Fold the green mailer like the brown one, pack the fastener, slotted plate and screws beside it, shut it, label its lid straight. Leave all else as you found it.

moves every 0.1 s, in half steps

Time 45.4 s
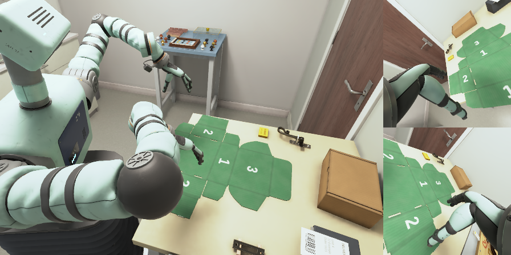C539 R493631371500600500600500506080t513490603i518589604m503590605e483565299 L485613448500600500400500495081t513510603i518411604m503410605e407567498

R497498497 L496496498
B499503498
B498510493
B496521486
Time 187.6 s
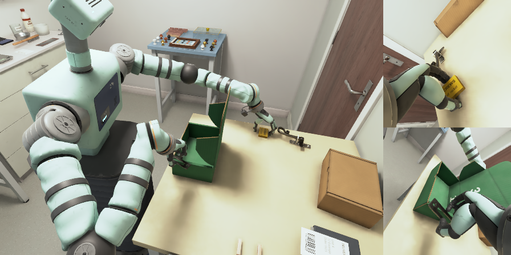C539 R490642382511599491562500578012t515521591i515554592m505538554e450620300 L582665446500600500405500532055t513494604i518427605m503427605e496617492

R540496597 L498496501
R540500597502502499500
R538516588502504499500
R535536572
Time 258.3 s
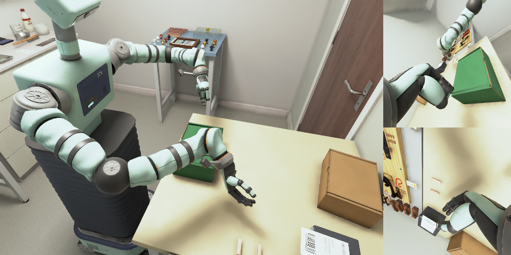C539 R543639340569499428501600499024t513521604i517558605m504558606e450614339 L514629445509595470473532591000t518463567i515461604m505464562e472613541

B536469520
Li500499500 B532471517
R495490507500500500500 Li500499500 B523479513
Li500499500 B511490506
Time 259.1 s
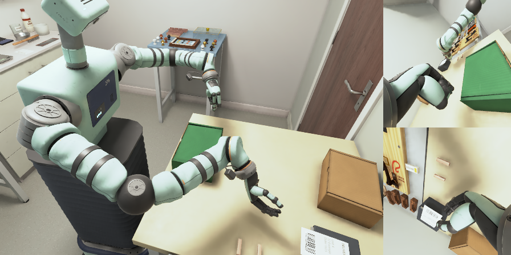C539 R557639333572500431500600500024t513521604i517558605m504558606e466614327 L523629437510595470469531590000t518463567i515461604m505464562e477613531

hold
Li500499500
Li500499501
hold
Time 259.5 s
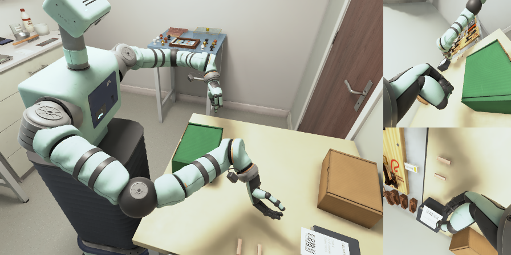C539 R558640332572500431500600500024t513521604i517558605m504558606e466614327 L524629436510595471469531590000t518463567i515460605m505464562e477613531

hold
R501520489
R508544478
R506546476500498500500
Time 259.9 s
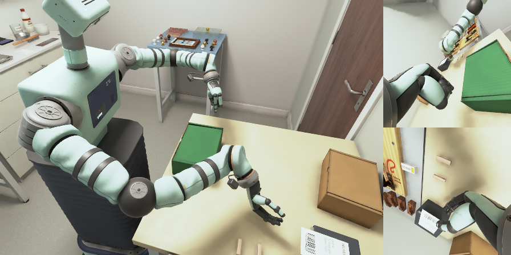C539 R559645330572500431500600500024t513521604i517558605m504558606e466615327 L524629436510595471468531590000t518463567i515459605m505464562e477613531

R503534482
R499516490
R497504497
hold
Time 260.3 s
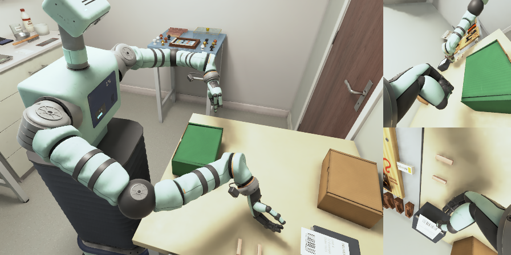C539 R559650328573500431500600500024t513521604i517558605m504558606e465617328 L524629436510595471469531590000t518463567i515459605m505464562e477613531

hold
hold
R497496500
R496494498
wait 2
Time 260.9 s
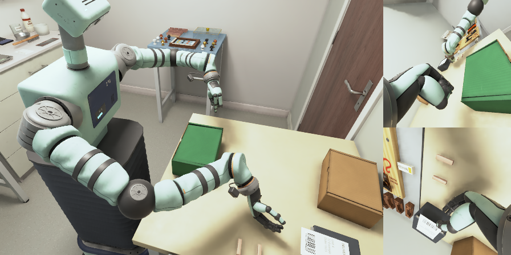C539 R559650328573500431500600500024t513521604i517558605m504558606e465617327 L524629436510595471469531590000t518463567i515459605m505464562e477613531

hold
R511496485
R525496474
R528496471500498500500
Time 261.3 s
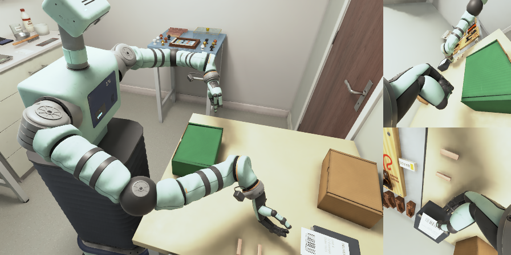C539 R563650324573500431500600500024t513521604i517558605m504558606e466616329 L524629436510595471468531590000t518463567i515459605m505464562e477613531

R523496475
R519496479
R514496483
R513496484
